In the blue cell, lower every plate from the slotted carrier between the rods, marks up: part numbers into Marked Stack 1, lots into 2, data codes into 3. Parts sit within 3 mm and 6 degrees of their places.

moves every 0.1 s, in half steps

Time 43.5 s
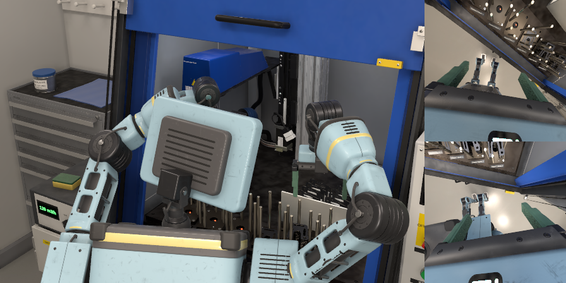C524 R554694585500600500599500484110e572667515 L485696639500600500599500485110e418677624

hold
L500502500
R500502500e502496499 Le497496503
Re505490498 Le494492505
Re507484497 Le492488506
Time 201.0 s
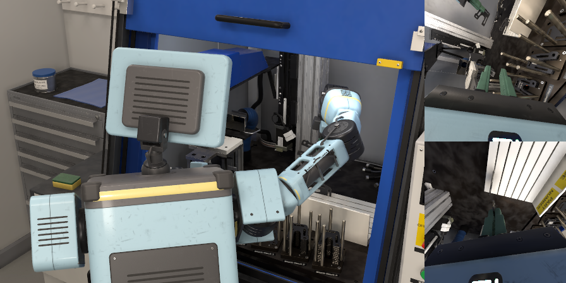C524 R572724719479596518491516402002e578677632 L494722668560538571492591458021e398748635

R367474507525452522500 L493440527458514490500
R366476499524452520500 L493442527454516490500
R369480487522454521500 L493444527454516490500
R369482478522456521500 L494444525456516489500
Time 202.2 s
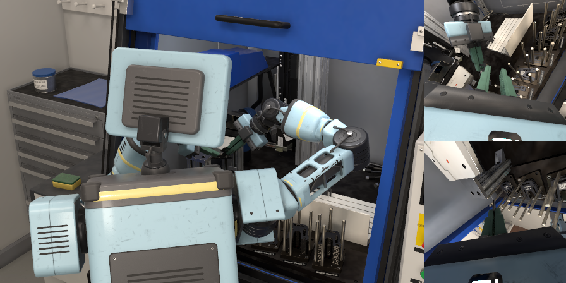C524 R496714696429569513552565445002e583681628 L491703677575557534491560420021e402730643

R477498484
R493502494501498502500
hold
hold
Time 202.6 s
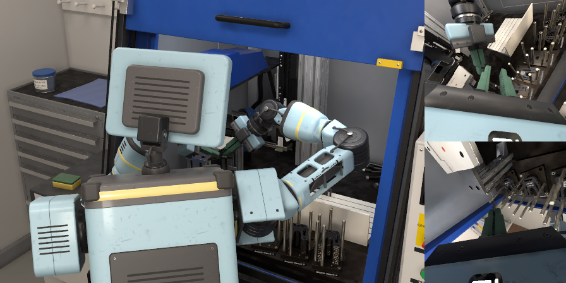C524 R495714695427567512553566447002e583681628 L492703677575557534491560420021e402730643

L504502505503494492500
L508504512510486482500
L513508518517478468500
L514510522521470458500
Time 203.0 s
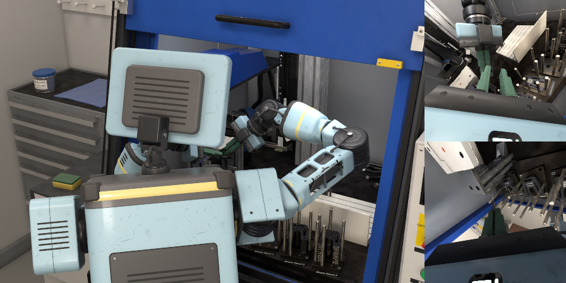C524 R495714695427568512552566447002e583681628 L494705680578540548511566426021e401737640

L515510524524466452500
L512508523526466451500
L509508516522472457500
L505506511517480468479
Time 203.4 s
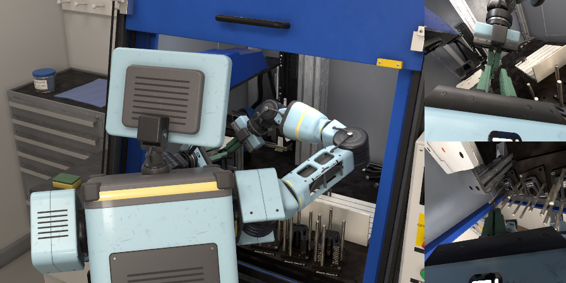C524 R495714695427568512552566447002e583681628 L496707684573506568548567444021e405757627

L502502505510490482500
hold
hold
R500500500500500500520
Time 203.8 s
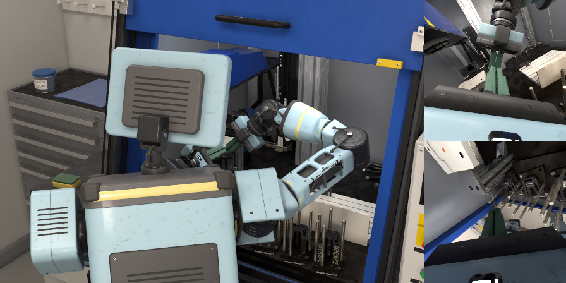C524 R495714695427568512553566447003e583681628 L496707685571500571553566447002e407761623

hold
L500500500
hold
R500498500
R511490500
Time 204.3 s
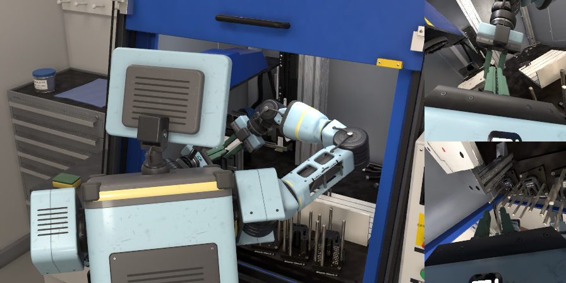C524 R495714695427568512553566447022e583681628 L496707685571500570552566447002e407761623

R527482501498502501500
R552478514493510499500 L502502495502500505500
R573482531488520497500 L508506490503504512500
R592496553482534495500 L515510480508508523500
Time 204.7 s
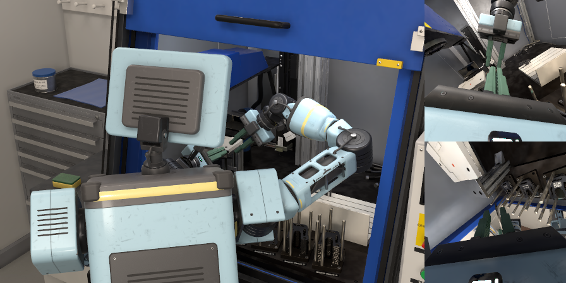C524 R505710698429569515549563440022e585681625 L497707684572502570549569447002e406760624

R603512568477544493500e499502503 L521516469511512534500
R608522570473546493500e494504511 L526520460513514543500
R611528566473548493500 L528522459514516546500
R616530558472550491500 L528522459514516546500
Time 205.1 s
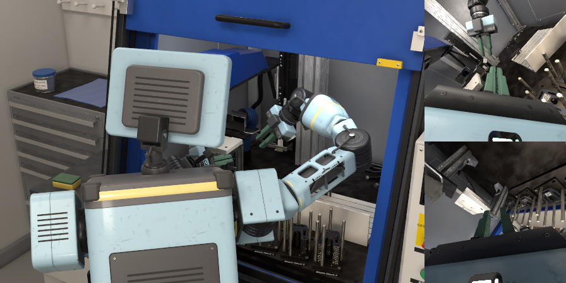C524 R528713713439576523527548416022e584681626 L502711676575518563521585451002e403752632

R618534548472550491500 L525524458514516546500
R618538539472552491500 L525522458514516546500e511450530
R620542532469554490500 L525522458514516546500e519448527
R619544521469554490500 L525522458515516548500e524444524
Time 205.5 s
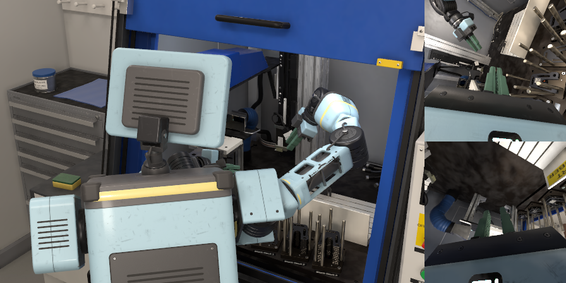C524 R554721721453585526494526404022e581680630 L507716667573537557485591460002e405741638

R617546511472554491500 L523522459514516546500e527442521
R611552498469554490500 L522524462513514543500
R604554488469554490500 L519524469511512534500
R591558483474550490500 L511520480506508524500
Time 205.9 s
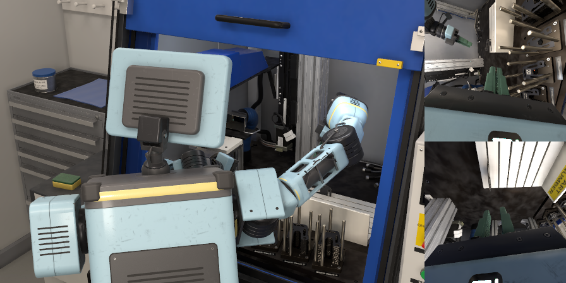C524 R578732722469593521457506410022e578682635 L512721659565553555454584472002e410730641

R576562479476544491500 L504516489503504512500
R549552482482530495500 L503510497
R526538490492516497500
R509520496497506497500
